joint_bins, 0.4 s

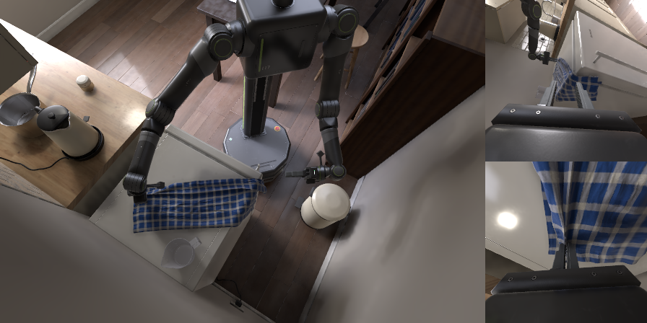R joints 19 54 53 38 -85 67, 431 -689 19, -9 -19 -98, 100 -3 -9, 3. L joints 31 -3 50 79 -94 4, 507 -45 57, -26 -95 -16, -21 22 -95, 37. Torso joints 800. Camera 836 -354 1103, -38 11 -92, 25 97 1

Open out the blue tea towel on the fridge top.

136 135 95 172 138 97 32 128 128 127 128 128 128 86 128
